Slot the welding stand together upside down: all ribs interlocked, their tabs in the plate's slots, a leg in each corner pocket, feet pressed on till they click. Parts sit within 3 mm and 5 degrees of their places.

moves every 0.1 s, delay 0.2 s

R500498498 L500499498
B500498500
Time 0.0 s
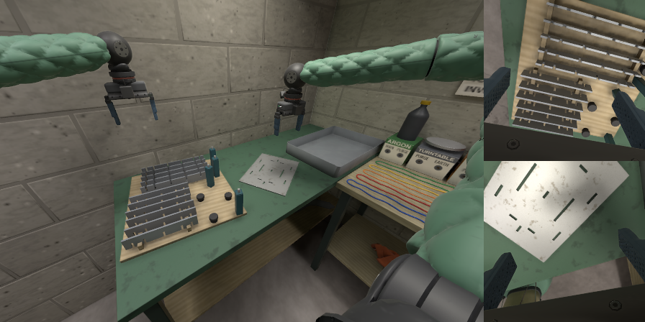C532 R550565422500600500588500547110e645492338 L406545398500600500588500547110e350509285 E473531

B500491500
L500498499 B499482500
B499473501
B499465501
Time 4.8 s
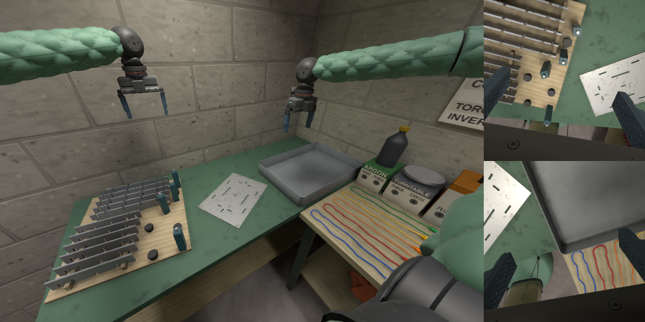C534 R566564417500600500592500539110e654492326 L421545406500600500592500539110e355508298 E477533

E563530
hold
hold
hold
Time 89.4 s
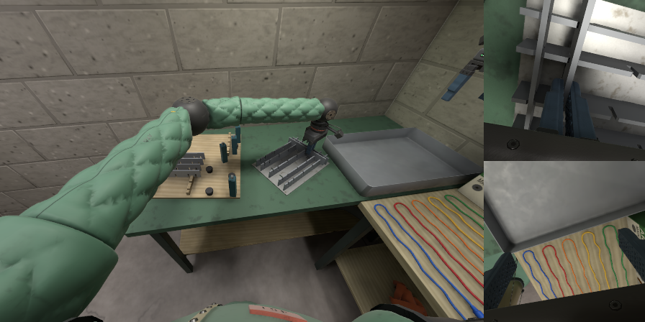C544 R673552379500600500600500504110e688506253 L580628402500600500421500439005e459560365 E498543

hold
L499501499
L498501498
L497501498
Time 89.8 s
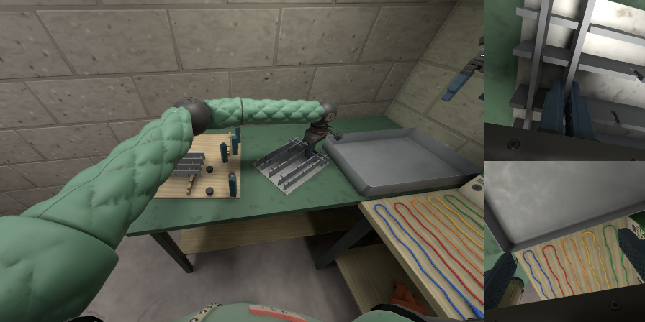C544 R673553380500600500600500504110e688506253 L580630402499600500421500439005e460560365 E498543

L497502498
L498503498
L499504499
hold
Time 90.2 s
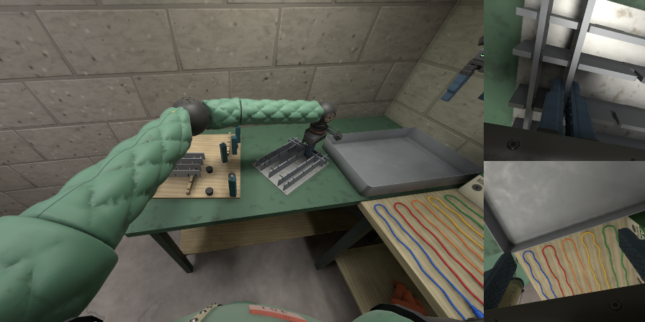C544 R673553379500600500600500504110e688506253 L580630402500600501421501439005e459560365 E498543

hold
L499504499
hold
hold
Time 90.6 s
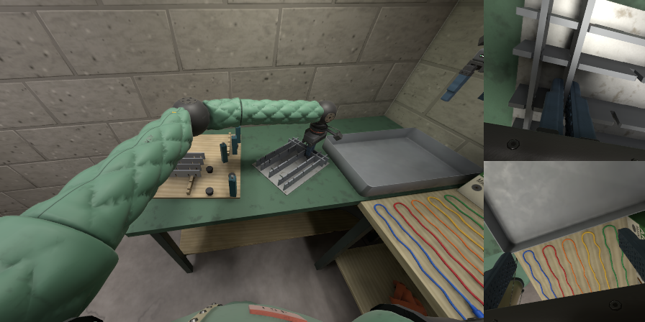C544 R673553380500600500600500504110e688506254 L580630402500600500421500439005e459560365 E498543

L499502499
L499501499499500501500
L499500499499500502500
L499500499499500502500
L499499499499500502500
hold
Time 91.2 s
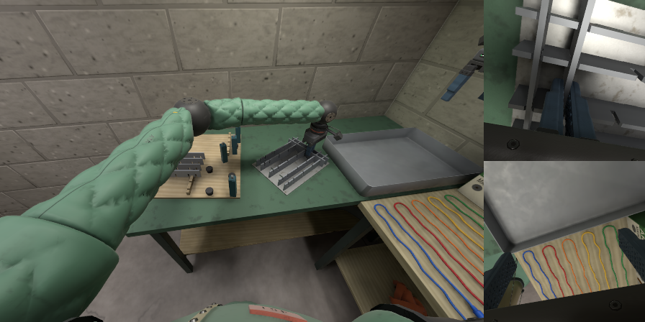C544 R673553379500600500600500504110e688506253 L580630402498600499421497439005e460560365 E498543

L499498499
L499498499500500500500
L499499499501500499500
L499500499502500498500
hold
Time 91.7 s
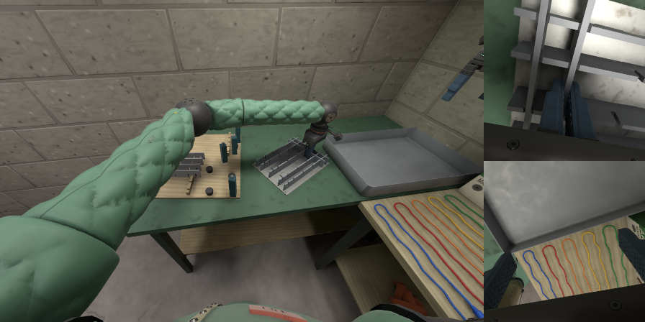C544 R673552379500600500600500504110e688506253 L580630402497600498421497439005e461560365 E498543

L499499500501500499500
hold
hold
L499500499500500499523
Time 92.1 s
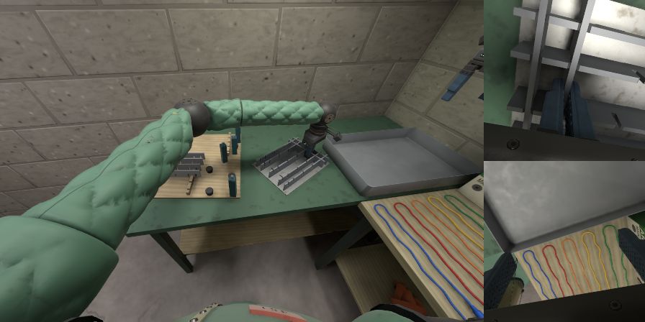C544 R673552379500600500600500504110e688506253 L580631402499600500421499439005e459561365 E498543

hold
hold
hold
hold
hold
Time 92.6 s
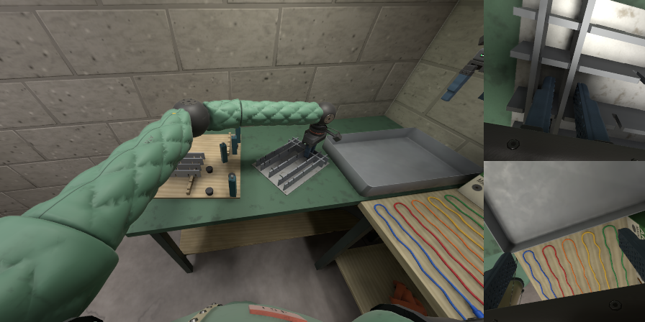C544 R673553379500600500600500504110e688506253 L580631402500600500421500439028e459561365 E498543

L499493499
L499484499
L498476499500499500500
L496473498
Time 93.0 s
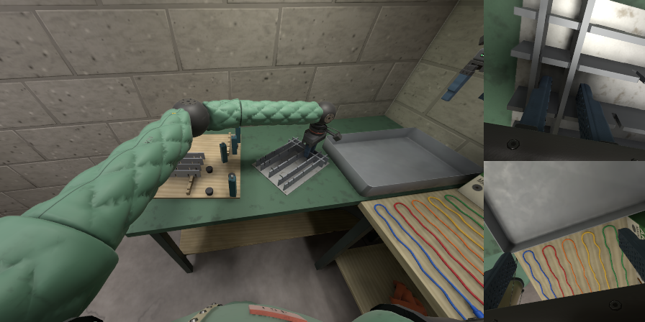C544 R673553379500600500600500504110e688506253 L580629402500600500421500439028e459560365 E498543

L491474497500499500500e500487501
L484478496500498500500e494489502
L477480495500496500500
L470483492500495500500
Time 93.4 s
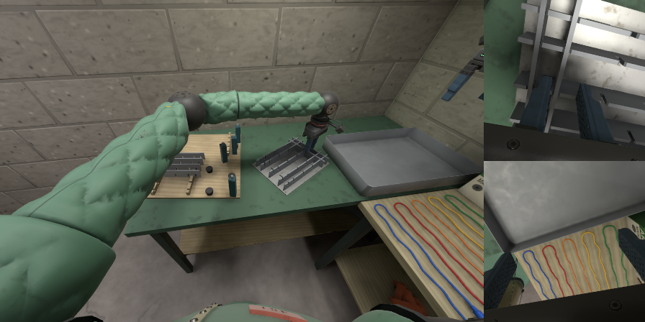C544 R673553379500600500600500504110e688506253 L578620401500600500422500438028e457556365 E498543

L462484491500494500500
L456486489500493500500e463495502
L450489488500492500500e457495501
L447491487500491500500
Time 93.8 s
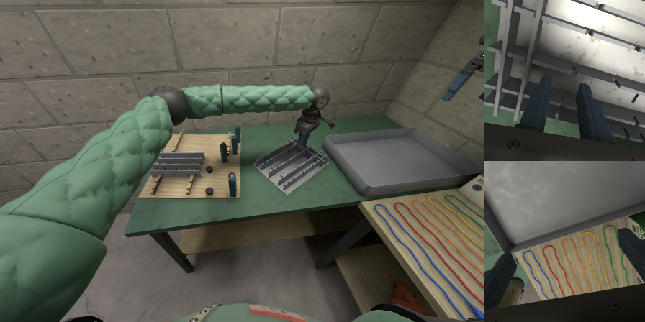C544 R673552379500600500600500504110e688506253 L565614398500600500427500432028e444552367 E498543

L445493486499490500500
L443496486499489501500
L442497487499489501500e452500492
L442498486500488500500e450500490
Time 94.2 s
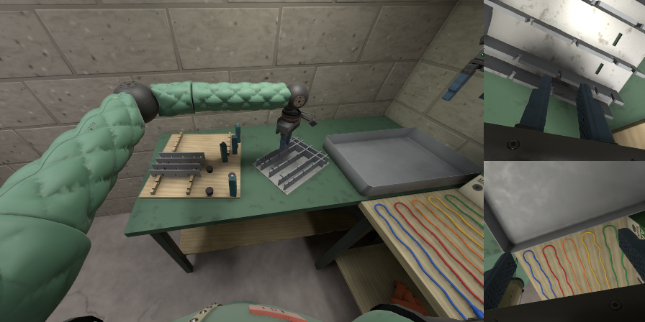C544 R673552379500600500600500504110e688506253 L541610392500600500438500422028e417549365 E498543

L443499486500488500500e451501487
L443501486499488500500e451503485
L442500487499488500500
L442500487499488500500
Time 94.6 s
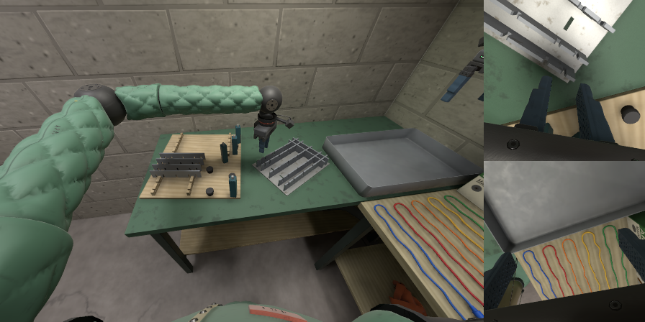C544 R673553379500600500600500504110e689507253 L521611388500600501450501413028e400549360 E498543

L444501486500488501500
L444501486500488501500e455502477
L443502486500488500500e454501474
L443501486499489500500e454502471
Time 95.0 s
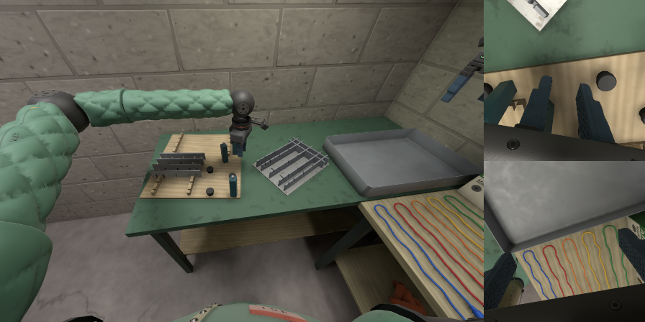C544 R674553379500600500600500504110e689507253 L498612382500600501466501406028e378550351 E498543

L444502486499489500500e456503470
L444502487500489500500e457503467
L443502487500490500500e458503464
L442502486500490501500e460503462
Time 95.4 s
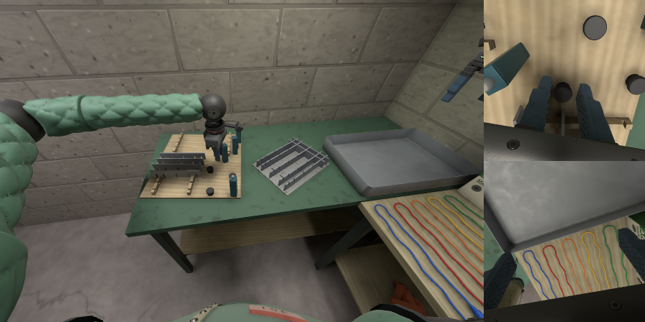C544 R674553380500600500600500504110e689507253 L475613377500600500482500402028e357550338 E498543

L445502486499491501500e464503463
L450503488499493500500e468503464
L456503490500494500500e471502466
L464503491500496500500
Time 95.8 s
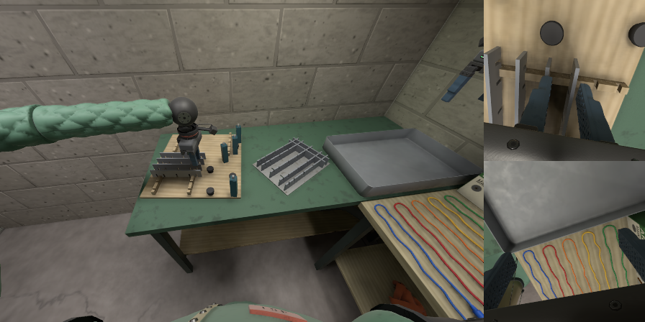C544 R674553380500600500600500504110e690507254 L452614371500600500495500400028e340550321 E498543

L473502493500497500500
L482502496
L489501498
hold
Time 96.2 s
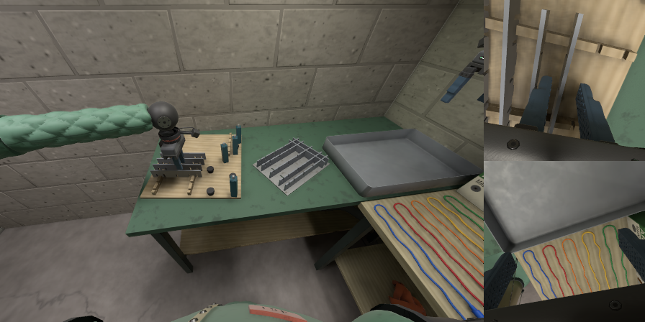C544 R675553380500600500600500504110e690507254 L439616368500600500501500400028e329551308 E498543

L498499499
hold
hold
L499506499
L500513499
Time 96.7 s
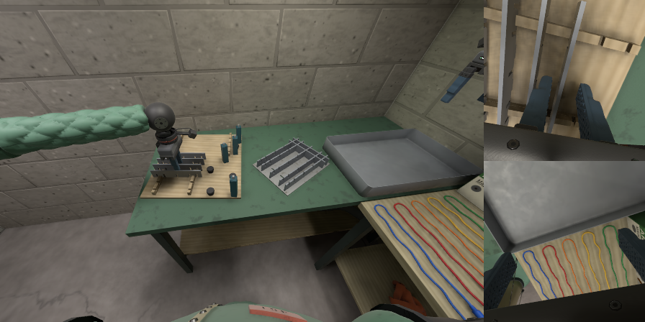C544 R674553380500600500600500504110e690507254 L437616368500600500501500400028e328552305 E498543

L500520499
L499522499
L499520499
L499514499
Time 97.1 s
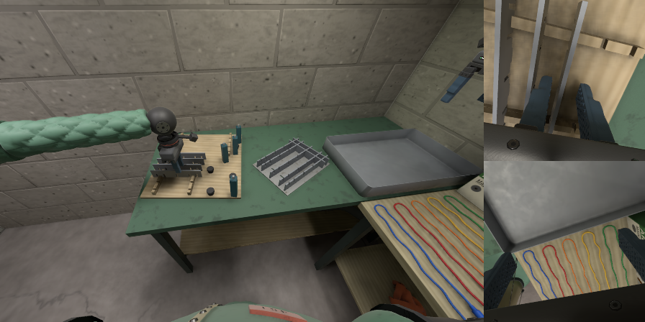C544 R674553380500600500600500504110e690507254 L437623368500600500501500400028e328555306 E498543

L499507499
hold
L500499499
Le503496505
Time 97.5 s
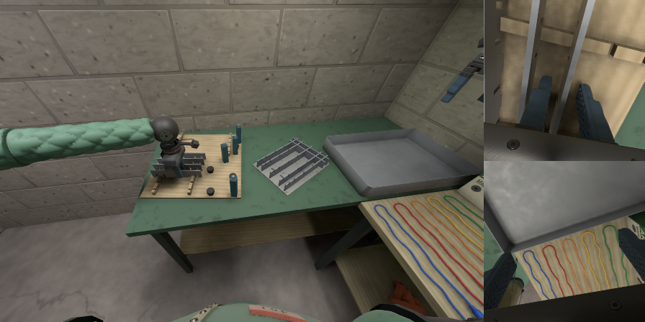C544 R674553380500600500600500504110e690507254 L437628368500600500501500400028e328557306 E498543

hold
hold
L499499499500500500472
hold
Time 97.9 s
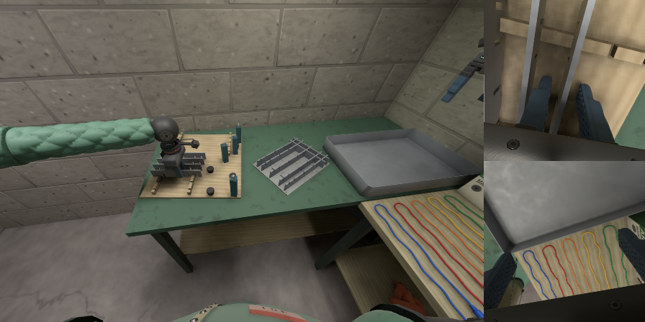C544 R674553380500600500600500504110e690507254 L437627368500600500501500400028e328555306 E498543

hold
hold
hold
hold
hold
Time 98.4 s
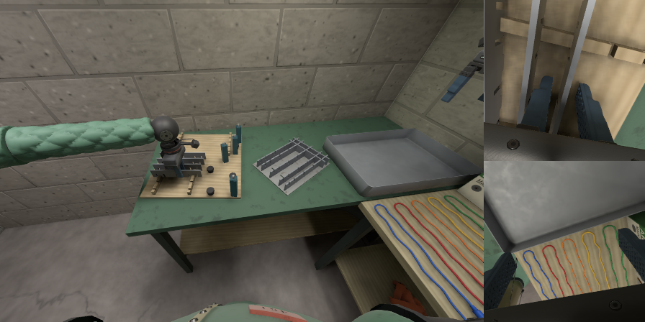C544 R674553380500600500600500504110e690507254 L437627368500600500501500400015e328555306 E498543

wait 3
L499490499
L500480499
L502472499500501500500
L504471499
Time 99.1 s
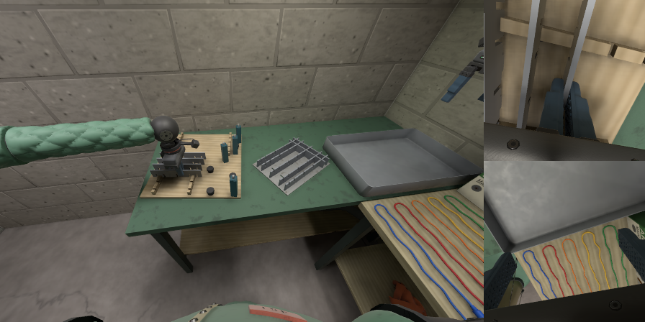C544 R674553380500600500600500504110e690507254 L437625368500600500501500400005e328554306 E498543

L509473499500503500500
L514475500500505500500
L521477500500506500500
L526479499500506500500
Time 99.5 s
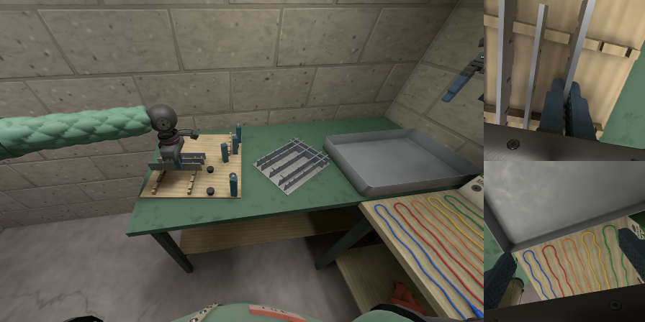C544 R675553380500600500600500504110e690507254 L439616368500600500499500400005e329551307 E498543

L532481498500507500500e523492529
L536482499501509500500e527492532
L543483499501511500500e534490537
L547486499500512500500
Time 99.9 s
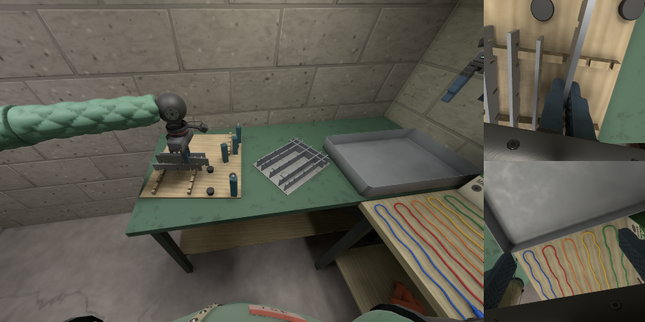C544 R674553380500600500600500504110e690507254 L452608368500600500488500401005e338548319 E498543

L550487499500513500500
L554487499500514500500
L555491498500515500500e549496540
L556492498500516500500e551495538
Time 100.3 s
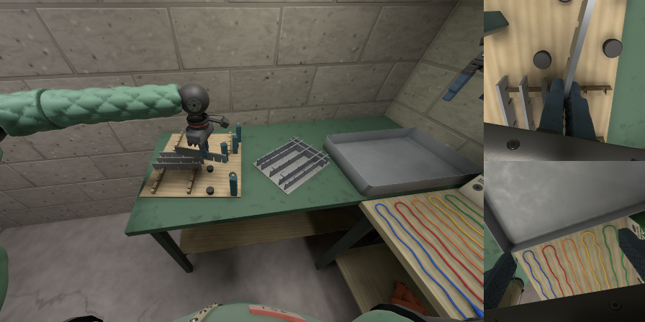C544 R674552380500600500600500504110e689506254 L469601369500600500473500404005e349544330 E498543

L556493498501516500500e552496535
L553496498501515500500e551500531
L552496499500514499500e551502528
L550498499500513499500e550503525
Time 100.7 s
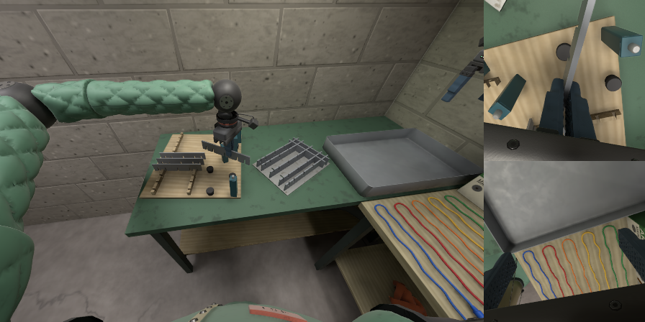C544 R674553380500600500600500504110e689507253 L492600368500600500453499412005e368542346 E498543

L546501498500512500500e547504522
L543503498500511500500e546504519
L538505499501510500500
L533508499501508500500
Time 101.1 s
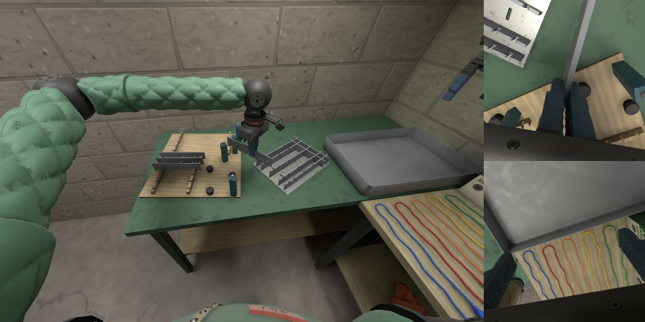C544 R674552379500600500600500504110e689506253 L514599368500600499436499423005e388542356 E498543

L530509499501507500500
L526513498500506499500
L522516499500506499500
L518518499500505500500
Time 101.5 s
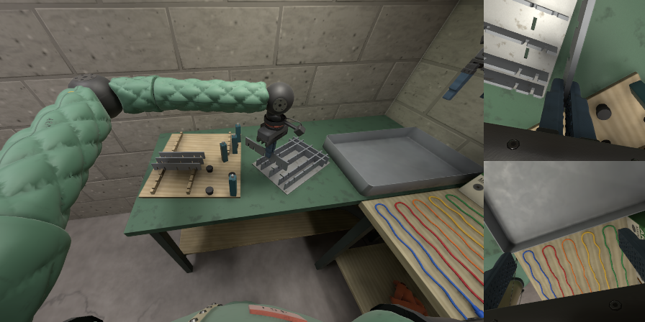C544 R674551379500600500600500504110e688506253 L528603368499600500427499431005e402543361 E498543

L513520499501505500500
Re499496508 L508520499501504500500e514512503
L503517499e511509502
L501511499
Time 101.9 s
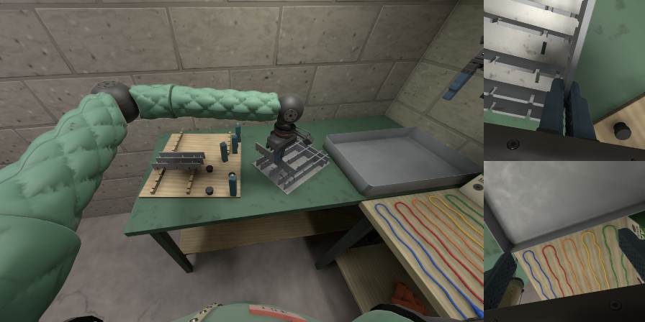C544 R673552379500600500600500504110e688506253 L537612368500600500422500438005e411550363 E498543

hold
L499499499
hold
hold
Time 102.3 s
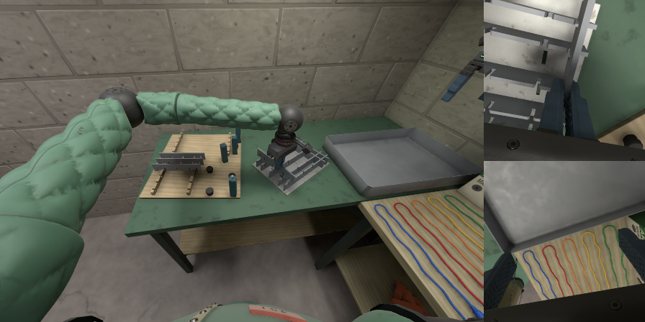C544 R673553379500600500600500504110e689507253 L538618368500600500421500439005e412552364 E498543

L499501499
L499505499
L499508499
L499507499
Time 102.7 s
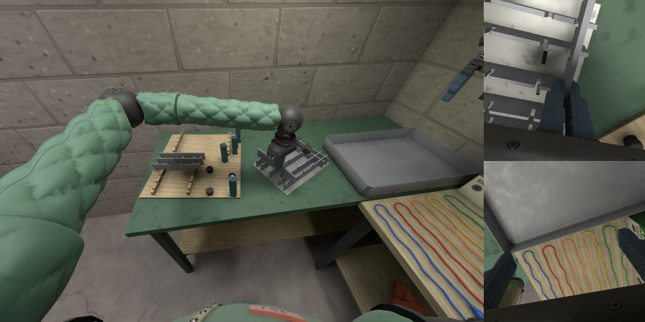C544 R673553379500600500600500504110e689507253 L538620368500600500421500439005e412553364 E498543

L499508499
L499509499
L499511499
L499512499
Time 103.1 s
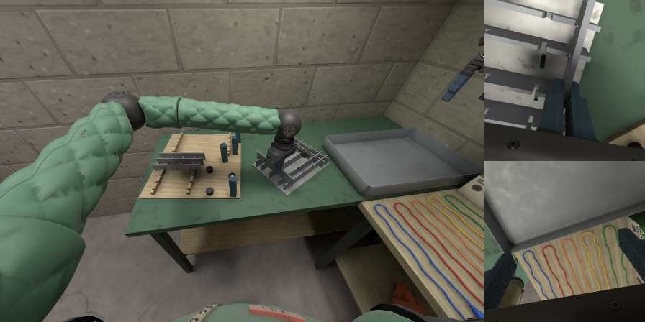C544 R673553379500600500600500504110e689507253 L538624368500600500421500439005e412556364 E498543

L499512499
L499511499
L499507499
L499504499
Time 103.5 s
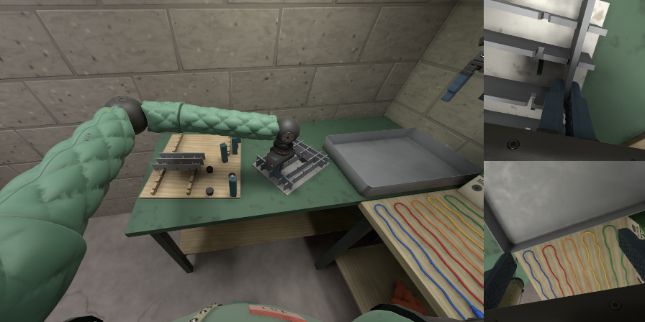C544 R673553379500600500600500504110e689507253 L537629368500600500421500439005e412558363 E498543

hold
hold
hold
L499500499500500500523
hold
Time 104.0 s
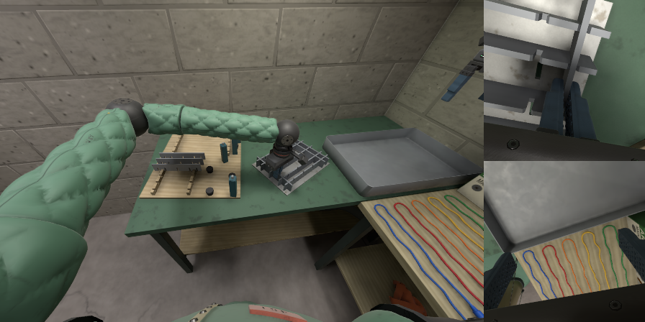C544 R673553379500600500600500504110e689507253 L538631368500600500421500439005e412560363 E498543

hold
hold
L499496499
L499488499
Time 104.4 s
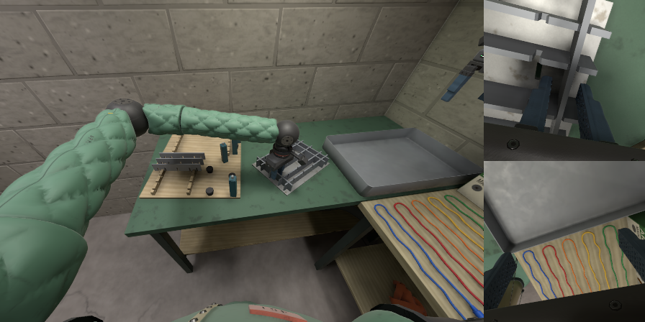C544 R673553380500600500600500504110e689507253 L537631368500600500421500439028e412560363 E498543

L499480499
L497475499e502488501
L493476499500499500500e497488500
L486478501500497500500e491489499
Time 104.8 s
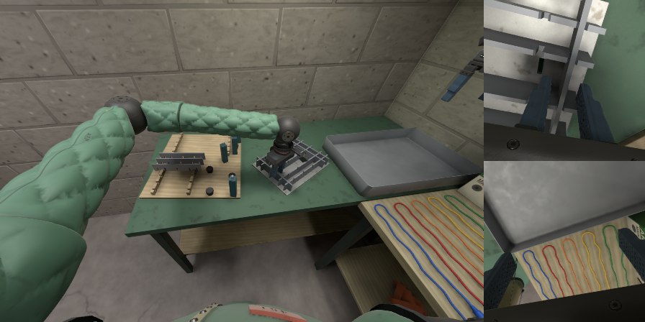C544 R673553379500600500600500504110e689507253 L537625368500600500421500439028e411557363 E498543

Re497495507 L480482502500495500500
L472485501500494500500
L466484502500493500500
L457490502500490500500
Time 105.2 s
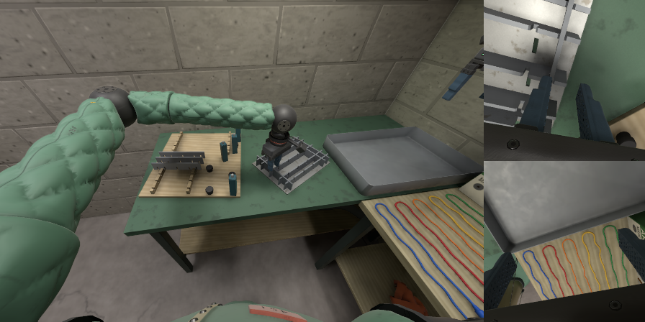C544 R673552380500600500600500504110e688506253 L530617369500600500425500434028e404551362 E498543

L451490504500488500500
L446492505500486500500
L442495505499484500500
L442497504499483500500e452500477
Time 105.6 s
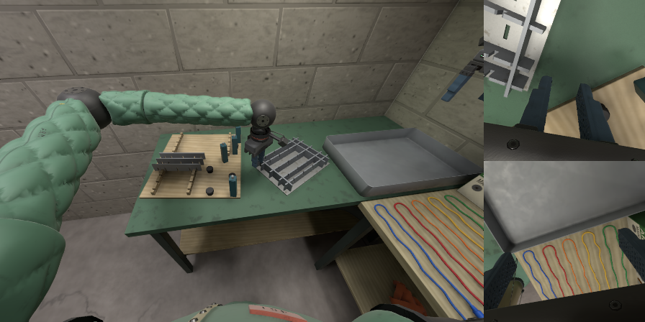C544 R674553379500600500600500504110e689507253 L513614370500600500435500424028e391550357 E498543

L440498504500482500500e452499474
L442498504500482500500e455499473
L443499504500482501500
L442499505500483501500
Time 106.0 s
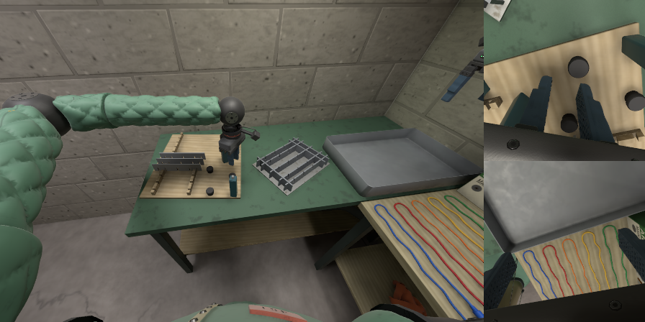C544 R674553380500600500600500504110e689507253 L490614372501600500455500411028e369550346 E498543

L441500505500483500500
L442500505500484500500e462501467
L441501505500484500500e464500465
L445500504500486500500e469500467
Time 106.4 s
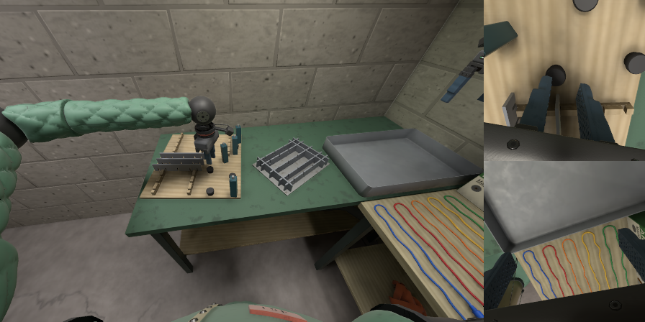C544 R674553380500600500600500504110e689507253 L466614375501600500479500402028e350550332 E498543

L450501503500489501500
L457501503500492501500
L467502503500494500500
L477502502
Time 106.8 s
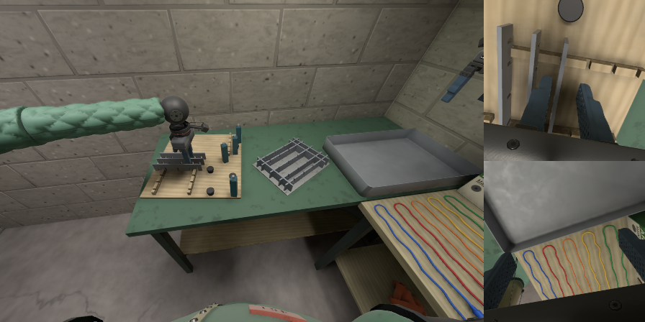C544 R674553380500600500600500504110e690507254 L445615376500600500497500400028e336550316 E498543

L485502501
L493501500
L497500499
hold
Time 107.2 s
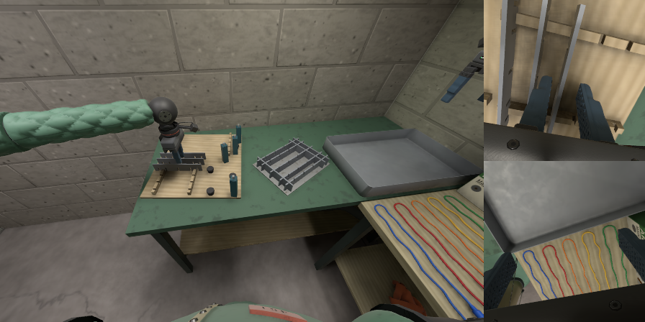C544 R675553380500600500600500504110e690507254 L436616377500600500501500400028e330551309 E498543

hold
L499505499
L499513499
L499520499e505507506
L499522498
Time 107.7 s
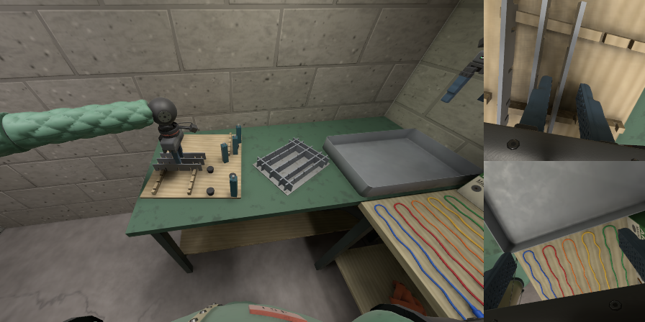C544 R674553380500600500600500504110e690507254 L436617377500600500501500400028e330552309 E498543

L499519498
L499515498
L499507499
hold
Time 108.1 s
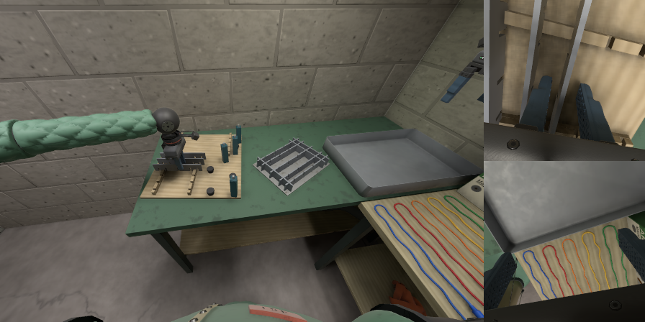C544 R674553380500600500600500504110e690507254 L436626377500600500501500400028e330555309 E498543

hold
L500499500500500500472
hold
hold
hold
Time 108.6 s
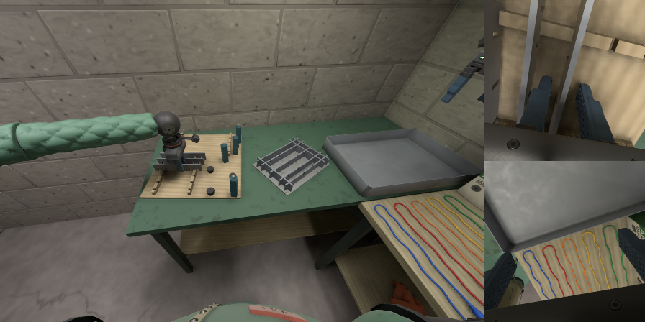C544 R674553380500600500600500504110e690507254 L436628377500600500501500400028e331556310 E498543

hold
hold
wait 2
L499489499
L499479499
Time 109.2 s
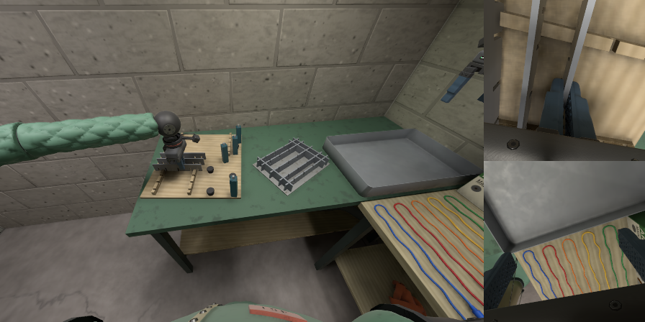C544 R674553380500600500600500504110e690507254 L436628377500600500501500400005e331556309 E498543

L501469499500501500500
L503465499500502500500e504486506
L507465500500503500500e506485510
L511468500500503500500
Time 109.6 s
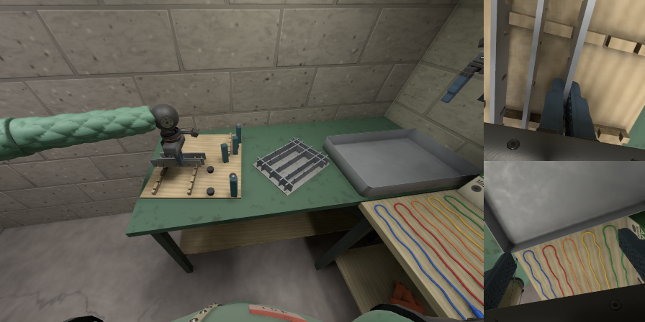C544 R675553380500600500600500504110e690507254 L437618377500600500500500400005e330552309 E498543

L516472501500504500500
L520474501500505500500
L524476502500505501500
L529478502501505500500
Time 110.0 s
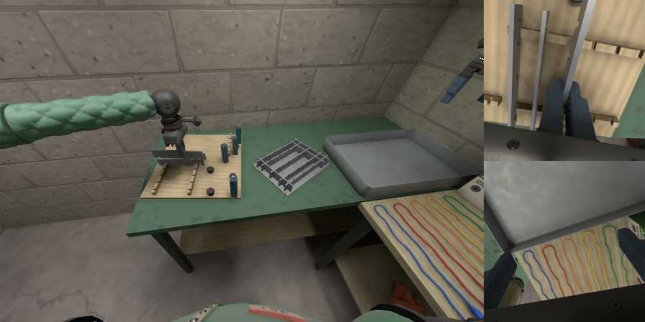C544 R674553380500600500600500504110e690507254 L443607378500600499494499400005e334547314 E498543

L533481502501506500500e525492528
L535483503500507500500e527491529
L539484503500507500500e532492532
L543487504500508500500e537493534
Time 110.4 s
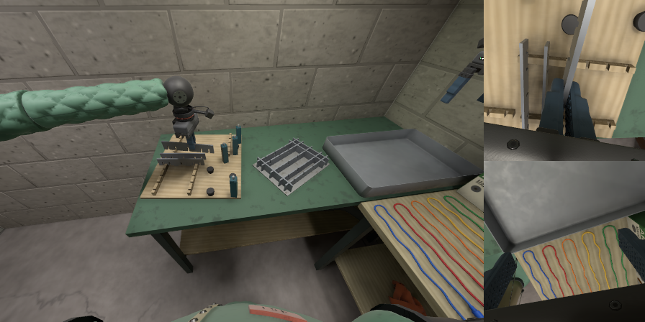C544 R674553380500600500600500504110e690507254 L456599379500600500485500401005e343543324 E498543

L547489504500509500500e540494535
L552491504500510500500e545498537
L553492504501511500500e549498536
L555495505501512500500e549499534
